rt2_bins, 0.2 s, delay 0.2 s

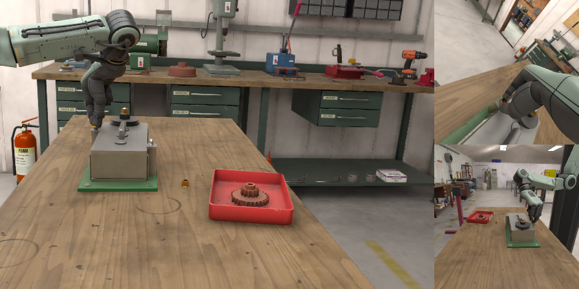R 407 -293 111, 0 0 -100, 71 70 0, 3, tips 20 40 148, 21 70 151, 9 54 76, -13 52 67. Base. Camera -639 -775 364, 95 15 -26, 17 -98 6

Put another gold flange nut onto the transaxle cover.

0 128 128 127 128 128 113 255 128 128 128 128 128 128 128 128 128 128 128 128 128 128 128
